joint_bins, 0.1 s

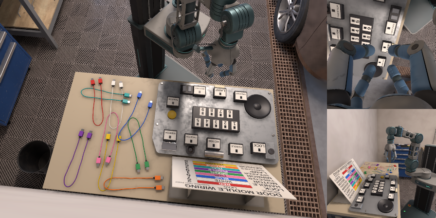R joints 43 -16 -12 95 0 97 -116, 414 -228 320, 0 0 -100, 0 100 0, 42, tips 0 -31 158, 31 0 158, 0 30 158, -31 0 158. Torso joints 594. Base. Camera 561 -729 1074, -24 29 -93, 76 65 1

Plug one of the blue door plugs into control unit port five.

128 128 127 128 128 128 128 68 128 128 128 128 128 128 128 128 128 128 128 128 128 129 128 124
